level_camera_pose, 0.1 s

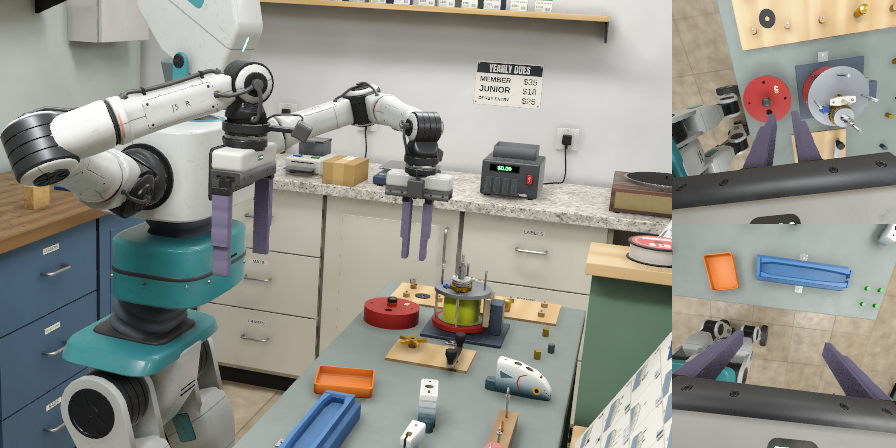R -120 383 1358, 0 100 0, -33 0 -94, 128. L 186 499 1862, -1 100 0, 95 0 -30, 25. Base. Camera 654, 1 23 97, 100 -5 0
R470596590500600500467500406128 L547625715499600500595500470025 B500500500

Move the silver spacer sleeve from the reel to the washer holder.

L557617710500600500595500470025
